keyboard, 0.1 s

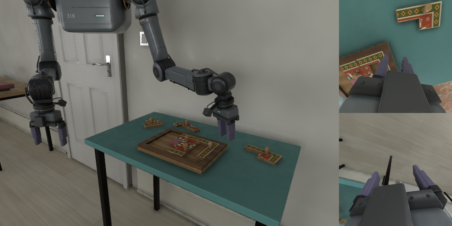R -458 368 750, 0 100 0, -100 0 9, 94. L 225 342 762, 18 98 9, 42 1 -91, 38. Base. Camera 434, 0 32 95, 100 0 0

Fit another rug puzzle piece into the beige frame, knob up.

L> d29 w1 i1 e7 l2
